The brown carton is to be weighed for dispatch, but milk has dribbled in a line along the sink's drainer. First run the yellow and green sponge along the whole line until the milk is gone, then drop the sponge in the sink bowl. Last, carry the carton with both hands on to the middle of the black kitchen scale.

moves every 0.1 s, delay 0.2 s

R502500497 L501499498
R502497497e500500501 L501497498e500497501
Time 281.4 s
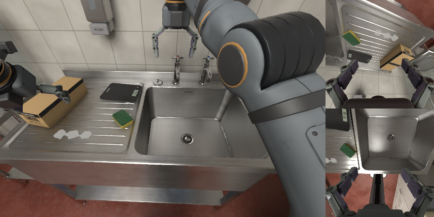C543 R508548367500600500600500497106e533518294 L415564321484588545406500466106e377528231

R502491497e500494501 L501491498e500491501
R502482497e500486501 L501482499e500483501
R502474498e500483504 L501473499e504468497
R502467498e500477503 L501466498e508454493
R502465497e500474502 L501464498e509452493
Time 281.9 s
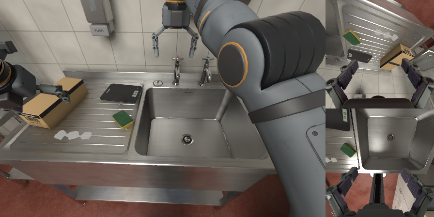C543 R508548367500600500600500498106e533518294 L415564321484588545406500466106e377527231

R502467497e500472500 L501466498e505460496
R501469497e500472501 L501468499e502467499
R500472498e500474501 L500471499e499473502
R500472498e500474501 L500472499e498475503
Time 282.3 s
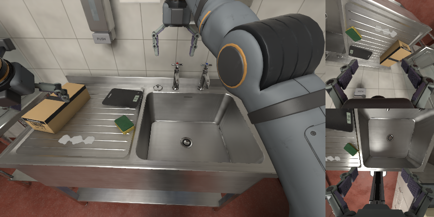C543 R508547367500600500600500498106e533519294 L415563321484588545406500466106e379523229

R501476498e500474501 L501476499e493487508
R502483498e500477500 L501482498e493494508
Re500487500 Le495500506
hold
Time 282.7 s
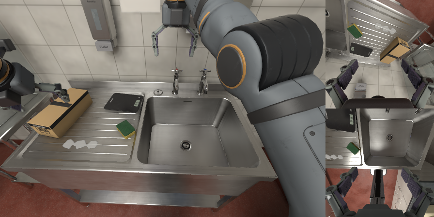C543 R508547367500600500600500498106e533519294 L415563321484588544406500466106e378524230

R502499497
hold
hold
hold
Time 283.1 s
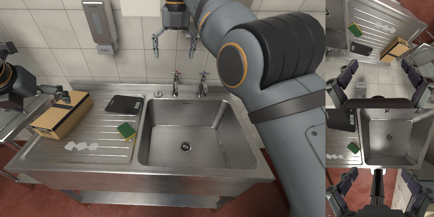C543 R508549367500600500600500498106e533518294 L415564321484588545406500466106e377528231

hold
L501499499
L501500502501498498500
L501500506503496495500
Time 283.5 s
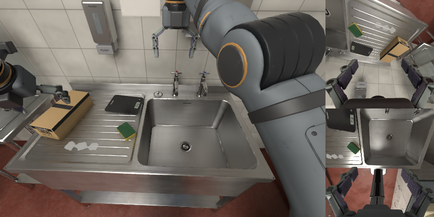C543 R508548367500600500600500498106e533518294 L415564321484588545406500466106e376528231

L500501512504492491500
L500503517505489487500
L499506522506486484500
L500509526507483480500e490548525
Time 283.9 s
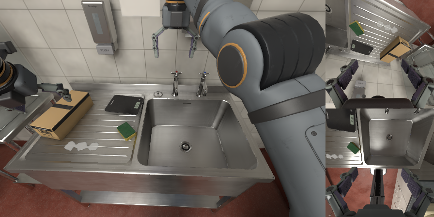C543 R508548367500600500600500498106e533519294 L415565324487588546408507461106e375531234

L500512530506480477500e492558527
Re500501501 L500517532505477474500e497560529
L501523534504474471500e502563529
L503530534502472469500e508566530
